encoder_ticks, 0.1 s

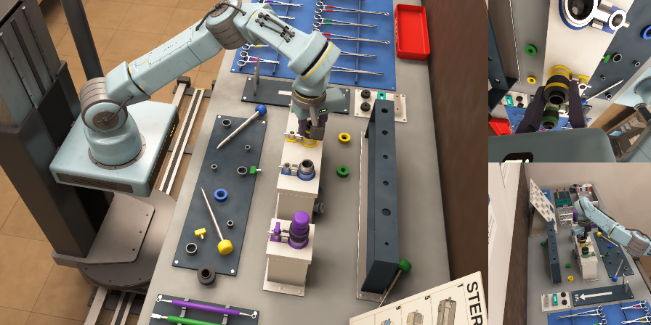R joints -27 59 -99 74 13 133 138, 597 -104 162, 1 0 -100, -87 -49 -1, 34. Torso joints 412. Base. Camera 606 -826 917, -12 62 -77, 98 19 0
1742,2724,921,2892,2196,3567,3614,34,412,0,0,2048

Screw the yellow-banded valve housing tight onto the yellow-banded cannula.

1740,2782,835,2907,2179,3680,3825,0,413,0,0,2048
